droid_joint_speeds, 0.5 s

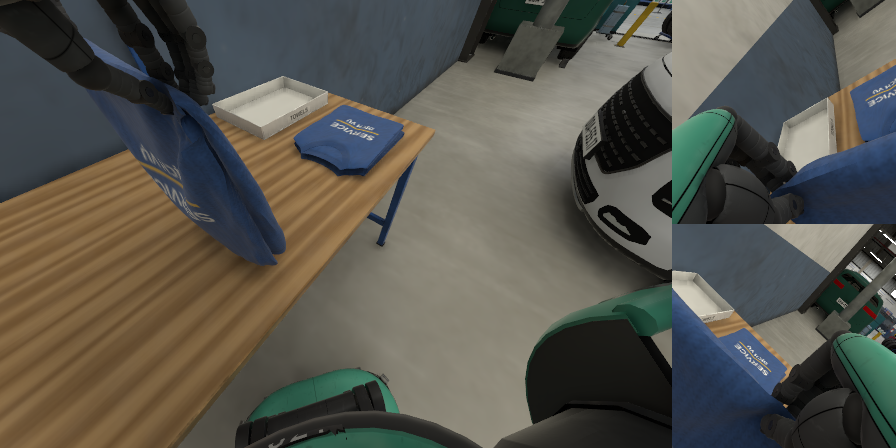R joints 152 -1 -96 102 -91 110 -61, 404 64 357, 36 -21 -91, 79 -45 42, 1, tips 19 35 124, 21 53 126, 2 49 126, -13 47 122, -28 49 109. L joints 68 45 -15 107 73 -82 2, 563 201 359, 34 -25 -91, -73 54 -42, 3, tips 14 -34 124, 22 -52 126, 3 -52 126, -13 -49 122, -28 -49 110. Torso joints 206. Base. Head -15 42. Camera 153 -22 447, 59 -19 -78, -26 -97 4

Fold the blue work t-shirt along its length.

[0.03, 0.04, 0.05, -0.08, 0.03, 0.02, -0.11, 1.00, 0.000, 0.000, 0.000, 0.000, 0.000, 0.000, 0.000, 0.000, 0.000, 0.000, 0.000, 0.000, 0.000, 0.000, 0.000, 0.20, -0.05, -0.07, -0.11, 0.01, -0.12, 0.02, 1.00, 0.000, 0.000, 0.000, 0.000, 0.000, 0.000, 0.000, 0.000, 0.000, 0.000, 0.000, 0.000, 0.000, 0.000, 0.000, 0.000, 0.000, 0.000, 0.000, 0.00, 0.00]
